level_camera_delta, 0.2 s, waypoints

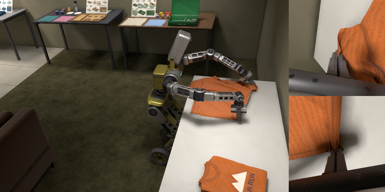R 617 1324 1509, 10 99 -2, 95 -10 -30, 3. L 886 1308 1955, 70 69 -20, -66 72 19, 2. Base. Camera 2133, -5 57 82, 100 9 0

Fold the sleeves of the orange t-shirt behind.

R502500501499500500497 L501506494500503501498 B500500500
